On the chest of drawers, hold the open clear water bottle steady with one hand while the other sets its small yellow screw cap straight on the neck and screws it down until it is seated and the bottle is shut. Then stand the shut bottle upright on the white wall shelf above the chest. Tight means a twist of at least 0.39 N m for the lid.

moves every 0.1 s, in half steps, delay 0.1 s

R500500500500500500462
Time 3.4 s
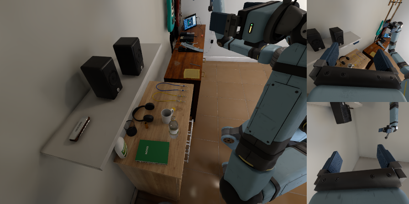C545 R558549488442512419582505443094e620636536 L538531352455508589589503545094e541619276

R497510497503502500500 L497510503
R492524493506504500500 L492524506
R483548485513508501500 L481550513
R473576476523512501500 L471578517
R464596471531516501500 L466598521503498500500
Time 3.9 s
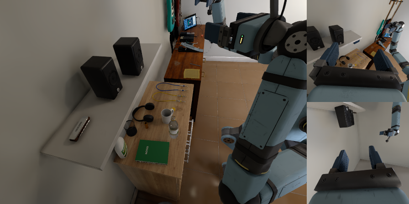C545 R554560485438520424578511439056e623641537 L535542354455508589589503545094e540629274

R464602468540518500500 L466606521
R465604467547520498500 L473610519e514596481
R467604468549518495500 L476612516502498501500e520600483
R467602468551516494500 L477612514
R467600468553512491500 L480614514503498500500
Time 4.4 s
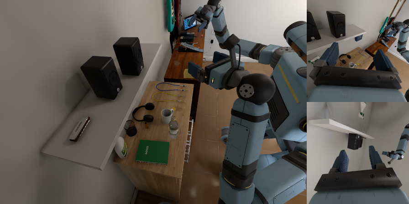C545 R544588476428549451568538437056e627643539 L527572359453506588588502547094e545656268

R470600468554508487500 L481614513
R471600466554502484500 L484614510503498500500
R472600465553498480500 L486614509
R472600465548494476500 L489614509502498501500
R472598465544488474500 L491614508502496501500
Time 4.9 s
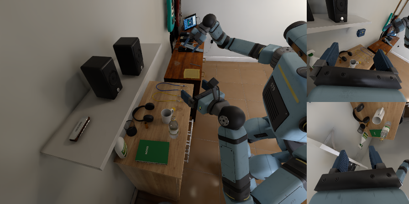C545 R536616467438577484575552460056e618640535 L523604362452503588588502548094e559681262

R472600465538482475500 L492614506501496498500
R472600465534480477500 L493614505501498498500
R471600464528478477500 L493616505503498500500
R471598464522476484500 L493616505
R468600467517474493500 L495614506502496501500
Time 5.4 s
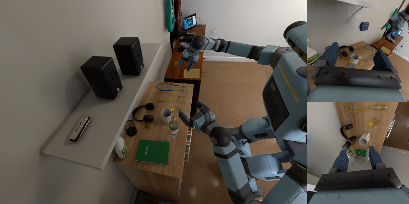C545 R528644457457590500590543492056e608643526 L520636364450502586586500550094e579700256

R468600469513472498500 L498614506
R468600469511474499500 L498616506501498498500e569538486
R470602471509476492500 L496616505501498498500e563530486
R473604473509476478500 L496616507502498501500e557524489
R476604479508478467500 L495614509500498500500e549518490
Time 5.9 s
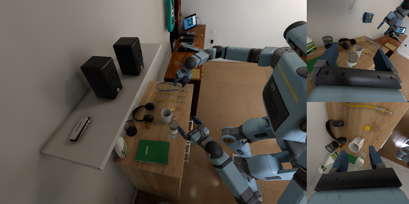C545 R519673449466594500592534519056e603653519 L520668365447500585585500553094e597711253

R476604482506480460500 L495614509500498500500e538512490
R478598486503484460500 L494610510500498500500e525506490
R481592488501488466500 L494602510e512498492
R484578494501492477500 L494584510e501494493
R486562495501496487500 L495568509e494492495
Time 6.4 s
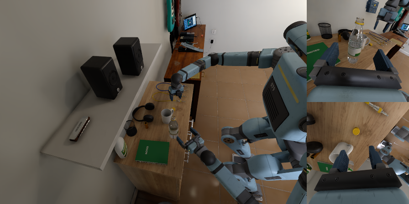C545 R513699445498600500595502533056e594660506 L518696368446500584584500554094e603712251

R489546498 L496550507e490494496
R491532498 L496534507e491494498
R494520500 L498522506e494496500
R497510500 L499510502e496498499
L500504500e498500499
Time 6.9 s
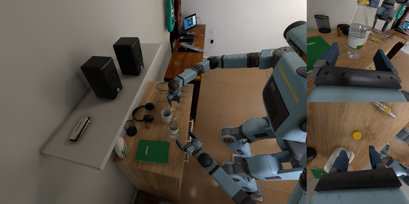C545 R511707445500600500594500533056e593663503 L517705370446500584584500554094e601710250

L500502500
hold
hold
R499502502500500500490 L499500502500500500490
R499508504 L493500508
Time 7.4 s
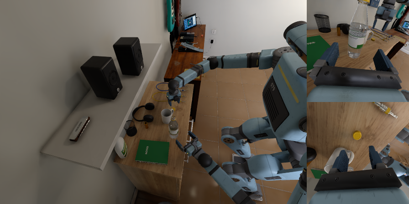C545 R511707445500600500594500533056e593663503 L517705370446500584584500554089e601710250

R498516509 L487502515e490508518
R495530512 L478502531e479514533
R495542512 L469502545e472520547
R496552507 L464502551e470522556
R498554506 L464502553e470520559
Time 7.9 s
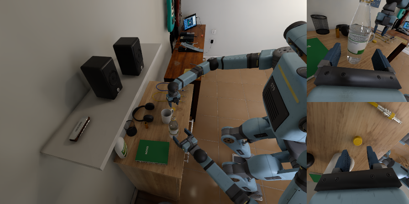C545 R510717447500600500594500533046e594667502 L510706379446500584584500554084e595714260

R499550502 L466502550e472516556
R500544500 L472500544e476512548
R500536500 L478498534e480508538
R500526500 L483500525e486506528
R500516500 L488500516e491502519
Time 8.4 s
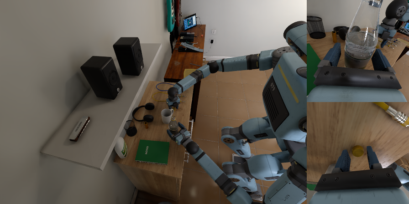C545 R510728448500600500594500533046e595672500 L503706390446500584584500554084e588717272

R501510498 L495500509e496502510
L499500504e499502504
Le499502502
hold
hold
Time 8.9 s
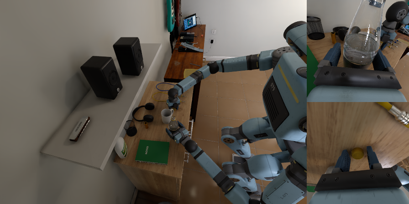C545 R510729448500600500594500533046e595672500 L502706392446500584584500554084e587717273

R499500502500500500460 L498500499500500500467
R499500502500500500460
R500500500500500500460 L500500500
R501500498500500500469
R500496500
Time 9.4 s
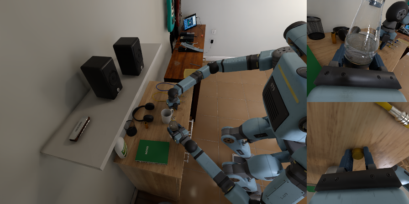C545 R510729448500600500594500533030e595672500 L502706392446500584584500554058e587717273

R500482500
R500462497
R500432494500490500500 L500500500500500500493
R498404490500478503500 L500500500500500500504
R493390481501464517500e497458519
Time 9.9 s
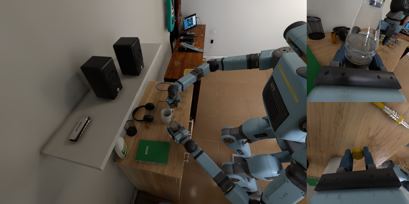C545 R510714446499600500591501541030e594666502 L502706392446500584584500554057e587717273

R491386471504450535500
R489386461507440546500
R487390451513434549500
R489398440516430533500
R490404430521428516500
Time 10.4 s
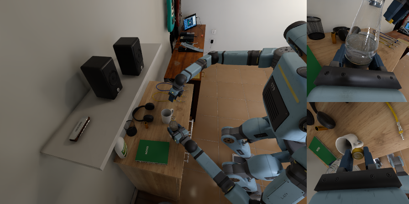C545 R507684434463593497549522584030e593652507 L502706392446500584584500554057e587717273

R492412418521428500500
R496422411522430487500
R498434405521432470500
R501448399521438458500
R500466397517448459500
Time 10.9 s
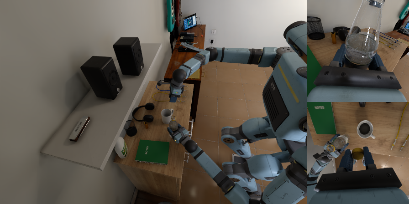C545 R506664410484599496488502599030e579635485 L502706392446500584584500554057e587717273

R498486402511458470500
R496506419505474483500
R496524435502490494500e487516433
R497534458e495522461
R498536475
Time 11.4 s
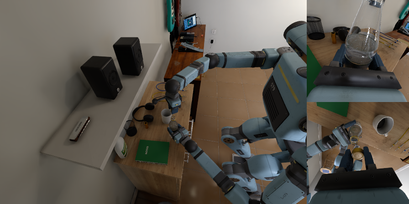C545 R505666389500600500467500594030e573634461 L502706392446500584584500554057e587717273

R498528490
R498522496
R498514499
R500506500
hold
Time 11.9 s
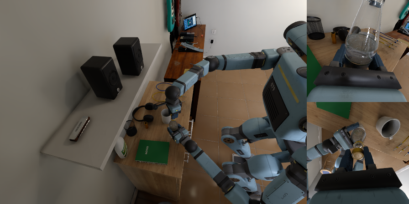C545 R505671387500600500467500594030e573636460 L502706392446500584584500554057e587717273

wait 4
R500504500
R499508502
R499510502
R499510502
R499510502
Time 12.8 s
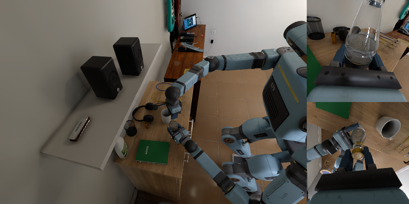C545 R505673388500600500467500594030e573637460 L502706392446500584584500554057e587717273

R499512502
R500512500
R500510500
R500510500
R500510500
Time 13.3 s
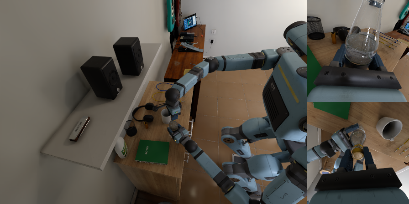C545 R505676388500600500467500594030e573639460 L502706392446500584584500554057e587717273

R500510500
R500510500
R500508500500498500500
R500500500500500500500
hold
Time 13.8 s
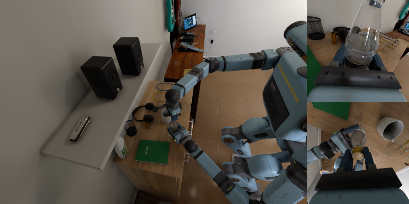C545 R505677388500600500467500594030e574639460 L502706392446500584584500554057e587717273

hold
hold
hold
hold
hold
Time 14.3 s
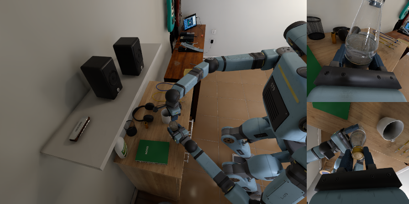C545 R505677388500600500467500594030e574639460 L502706392446500584584500554057e587717273

R500502500500518500500
R500504500500546500500
R500504500500568500500
R500504500500582500500
R500504500500590500500
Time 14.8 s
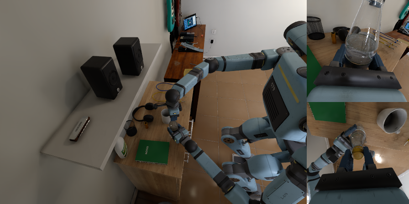C545 R505677388500600500497500600030e574640460 L502706392446500584584500554057e587717273

R500504500500592500500
R502504501500592500500
R502504501500592500500
R502504501500592500500
R500504500498592499500
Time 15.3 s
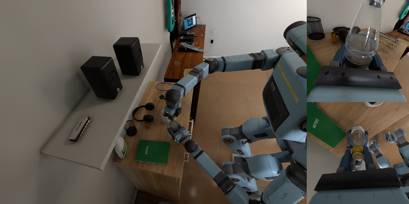C545 R505678388499600500580500560030e574641460 L502706392446500584584501554057e587717273

R500506500498592499500
R500506500500592500500
R503506500500592500500
R502506501498592499500
R500506500498592499500
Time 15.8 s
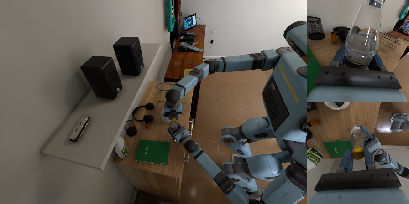C545 R505678388499600500598501478030e574642460 L502706392446500584584501554057e587717273

R501506498501592498500
R501506498501592498500
R501508498498592499500
R502508501498594499500
R501508498500592500500
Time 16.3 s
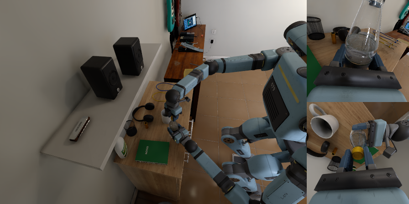C545 R505678388500600500546500411030e574644460 L502706392446500584584501554057e587717273

R501508498500592500500
R501508498498592499500
R500508500498592499500
R500508497500592500500
R500508497500592500500
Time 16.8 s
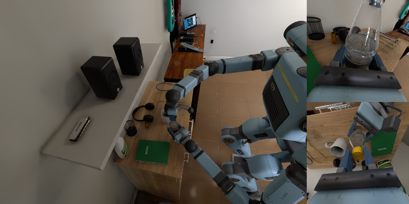C545 R505678388500600500461500408030e574646459 L502706392446500584584501554057e587717273

R500506497498592499500
R500506500498592499500
R500506500500592500500
R498506499500584500500
R498506499500572500500
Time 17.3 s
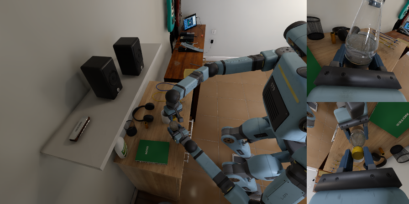C545 R505678388500600500405500468031e574648458 L502706392448500585585500552057e585715271

R500506500500558500500
R500506500500546500500
R498506499500536500500
R498506499500530500500
R500504500500522500500
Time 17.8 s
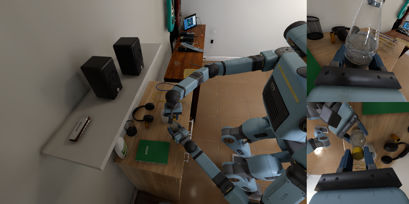C545 R505678388500600500400500508031e574649458 L503706392448500585585500552057e585714271

R499504502498516499500
R499504502498512499500
hold
hold
R500500500500500500500
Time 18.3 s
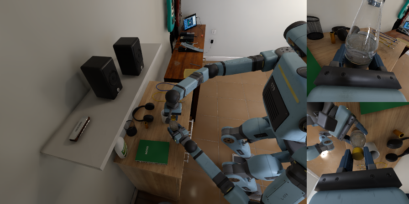C545 R505678388500600500401500516031e574649458 L503706392448500585585500552057e585715271

hold
hold
hold
R500500500500502500525
hold
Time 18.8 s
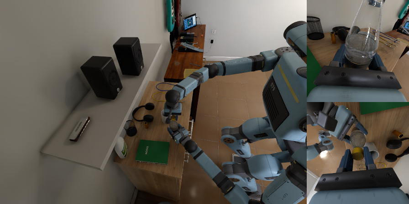C545 R505678387500600500401500515030e574649458 L502706392447500585585500553057e586716272

hold
hold
R500498500500502500500
R500490500499506504500
R499478502498506511500
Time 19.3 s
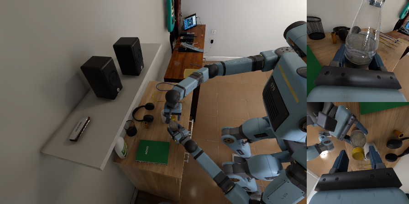C545 R505678387499600500401499517055e574649458 L502706391446500584584500554057e587717273

R501454508496502520500
R504436517495500527500 L500498500
R517436539495500533500 L500484500
R531450559495500533500 L500464500
R539468574493500529500 L500432500
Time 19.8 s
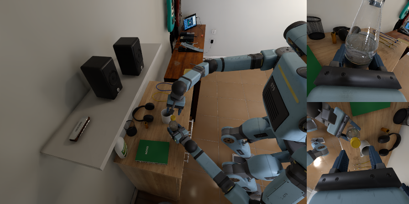C545 R507664394475597496405476519055e577646476 L502704391446500584584500554057e588718274

R545484579495500524500 L500404497
R543494575497500516500 L498392493e487502523
R540500570499500510500 L495388488
R533504556 L492388482
R527502545499500502500 L490390478
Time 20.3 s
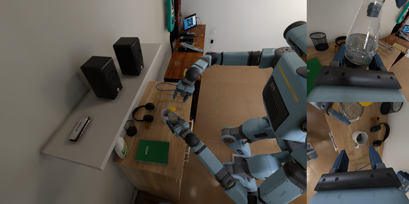C545 R518661414458591493410460520055e588650500 L501677389446500584584500554057e584717280

R517502529 L488392471
R511502518 L488394465e452460487
L486396461e452454482
L483396459e452450482
R500500500 L482396457e454448483
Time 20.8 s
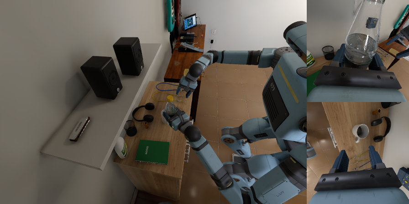C545 R522661419458590492411460520055e591651504 L498648380446500584584500554057e571706277

L483398456e456446483
L483398456e456444483
L483398456
L482398457
L482398457
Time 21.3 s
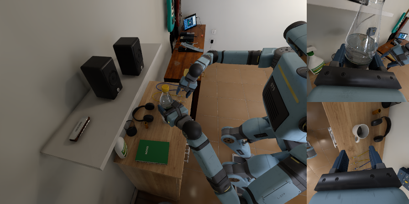C545 R522661419458591492410460520055e591651504 L493620368446500584584500554057e559690273

L483398456
L484396454
L481398454
L479400457
L474400456
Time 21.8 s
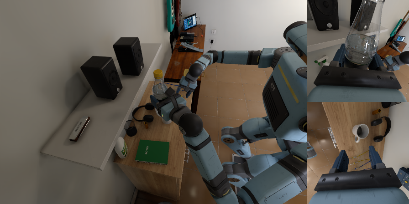C545 R522661419458591492410460520055e591651504 L488595357446500584584500554057e551675272

L465404456
L450410456
L436422460
L420442467
L403464474e476450543
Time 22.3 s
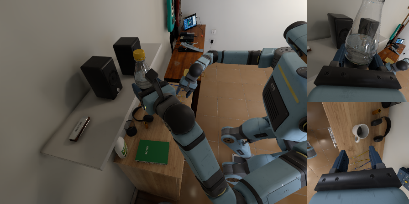C545 R522661419458591492410460520055e591651504 L474569344447500585585500553057e541652276

L394488481
L392506490
L400516492
L416524496
L443532498
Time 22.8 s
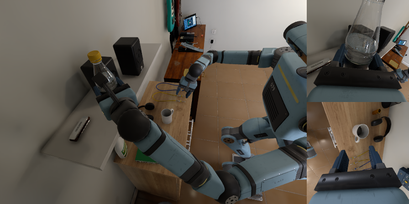C545 R522661419458591492410460520055e591651504 L446568340447500585585500553057e537641287

L467538498
L486530498
L497518500
hold
L502500501
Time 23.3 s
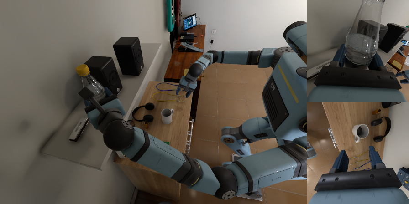C545 R522661419458591492410460520055e591651504 L439576339446500584584500554057e537644288

L502498501
hold
hold
hold
L502496501
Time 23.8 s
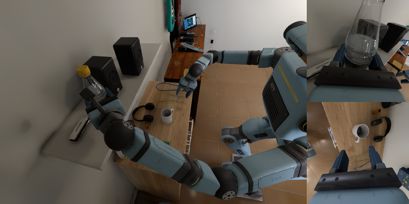C545 R522661419458591492410460520055e591651504 L439576340446500584584500554057e537644288

hold
hold
hold
L503500500
L503504500
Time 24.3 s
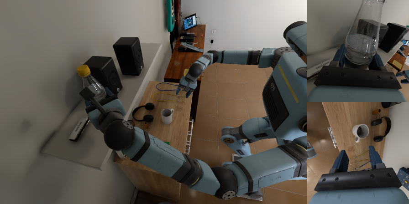C545 R522661419458591492410460520055e591651504 L439576340446500584584500554057e537644288

L502508501
L502508501
L500508500
L501510498
L501510498
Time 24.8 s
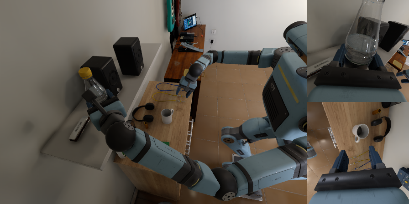C545 R522661419458591492410460520055e591651504 L439578340446500584584500554057e537646287

L502510501
L500498500
hold
hold
hold
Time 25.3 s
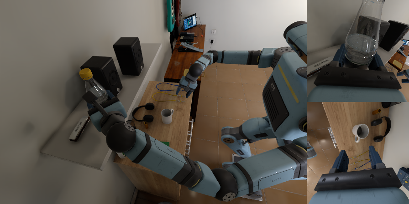C545 R522661419458591492410461520055e591651504 L439578340446500584584500554057e537646287

hold
hold
L502498501500500500527
hold
hold
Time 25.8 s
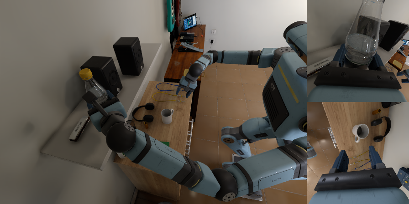C545 R522661419458591492410460520055e591651504 L440578340446500584584500554057e537646287

L500498500
hold
hold
hold
hold
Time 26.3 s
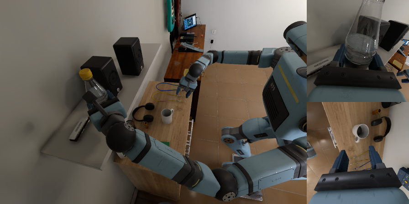C545 R522661419458591492410460520055e591651504 L440578340446500584584500554076e537646287

hold
hold
L501502498
L507500492
L513498479
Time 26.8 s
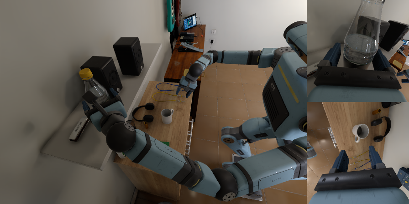C545 R522661419458591492410460520055e591651504 L440578340446500584584500554084e537646287

L523498462
L532498448
L540496436
L544494432
L544494432
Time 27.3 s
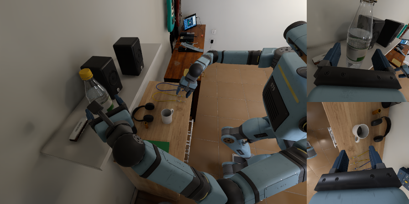C545 R522661420458591492410460520055e591651504 L448577326446500584584500554084e542651275

L543496436
L535498445
L526496459
L517498475
L510500485e504506495
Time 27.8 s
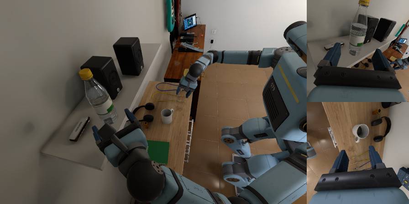C545 R522661419458591492410460520055e591651504 L458576311446500584584500554084e547653265

L504500493
hold
hold
hold
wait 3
L497502500
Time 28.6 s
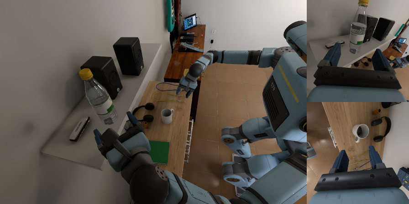C545 R522661419458591492410460520055e591651504 L458577310446500584584500554084e547654265

hold
L500500500
hold
hold
hold
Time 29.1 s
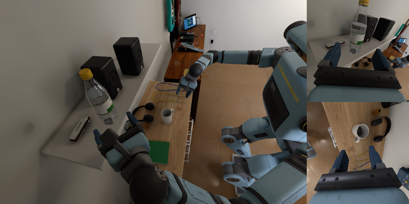C545 R522661419458590492410460520055e591651504 L458577310446500584584500554084e547654265

hold
hold
hold
hold
hold
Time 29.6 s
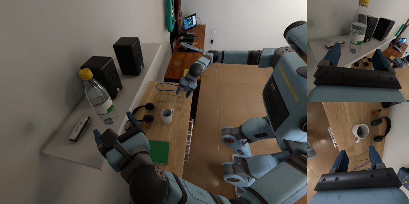C545 R522661419458591492410460520055e591651504 L458577310446500584584500554084e547654265

done
